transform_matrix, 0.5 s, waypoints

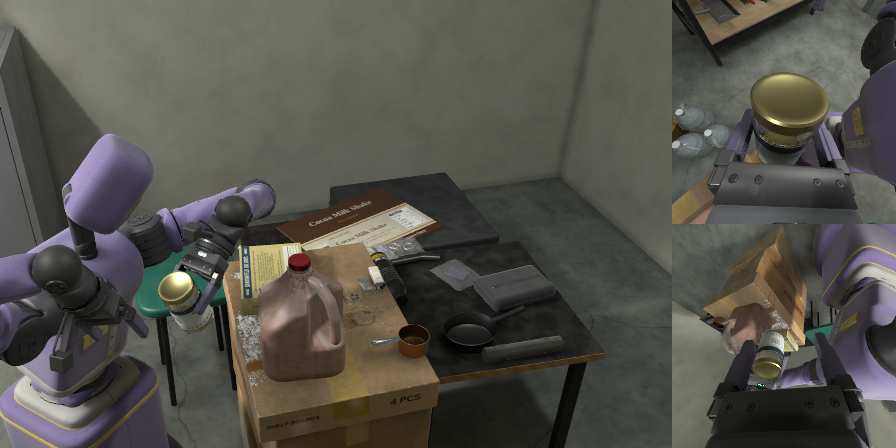R 325 -126 901, 3 41 -91, -91 -37 -20, 68. L 326 21 861, -3 -82 -56, -100 3 1, 63. Camera 1018 -683 1622, -41 74 -53, 87 49 1
right matrix: 0.415 -0.909 0.031 0.325 -0.836 -0.368 0.407 -0.126 -0.359 -0.195 -0.913 0.901; gripper: 0.068
left matrix: -0.010 -1.000 -0.029 0.326 -0.565 0.030 -0.825 0.021 0.825 0.008 -0.565 0.861; gripper: 0.063

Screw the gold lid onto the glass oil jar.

right matrix: 0.415 -0.909 0.030 0.324 -0.836 -0.368 0.406 -0.133 -0.358 -0.194 -0.913 0.905
left matrix: 0.162 -0.944 0.287 0.324 -0.442 -0.329 -0.834 0.140 0.882 0.008 -0.471 0.879; gripper: 0.053
